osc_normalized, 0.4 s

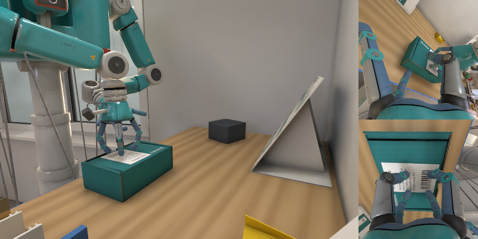R 371 69 870, 3 1 -100, -87 50 -2, 50, tips 0 -32 123, 32 0 123, 0 32 123, -32 0 123. L 248 162 915, 90 14 -42, 41 7 91, 47, tips 0 31 124, 96 0 109, 0 -30 123, -96 0 108. Base. Camera 878 -203 1057, -70 68 -20, 70 71 -2

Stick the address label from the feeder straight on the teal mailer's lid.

[-0.004, 0.001, -0.086, 0.000, 0.000, 0.000, 0.20, 0.000, 0.000, 0.000, 0.000, 0.000, 0.000, 0.000, 0.000, 0.000, 0.000, 0.000, 0.000, -0.011, 0.022, 0.005, 0.000, 0.000, 0.000, -0.04, 0.000, 0.017, 0.000, 0.000, 0.000, 0.000, 0.000, -0.015, 0.000, 0.000, 0.000, 0.000, 0.000, 0.000, 0.000]
